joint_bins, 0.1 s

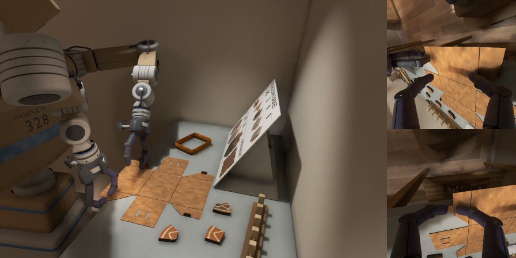R joints 119 10 -115 135 -60 -9 137, 309 -115 -1, 22 11 -97, 26 95 17, 13, tips 0 -15 129, 0 15 130. L joints 105 30 -106 119 -37 1 77, 350 17 40, 4 -63 -78, 23 76 -61, 68, tips 0 41 144, 0 -43 145. Torso joints 371. Base. Camera 576 -675 495, -6 91 -41, 99 9 6

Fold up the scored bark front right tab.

128 127 128 127 128 128 129 29 128 128 128 128 128 128 128 128 128 128 128 128 128 142 128 128 128 128 128 128 128 128 128 128
